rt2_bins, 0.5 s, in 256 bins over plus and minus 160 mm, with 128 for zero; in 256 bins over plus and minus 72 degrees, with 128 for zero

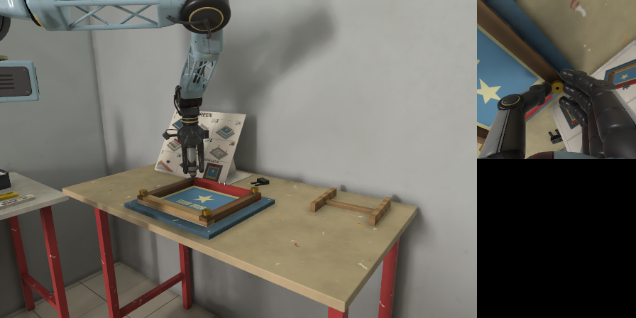R 645 232 76, 4 8 -100, 43 90 9, 19, tips 0 -20 176, 30 14 177, 0 22 179, -30 16 177. Camera 168 -948 433, 48 84 -25, 86 -50 -2

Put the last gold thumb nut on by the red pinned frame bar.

0 128 128 121 128 128 128 248 128 125 129 128 129 129 128 130 129 128 129 129
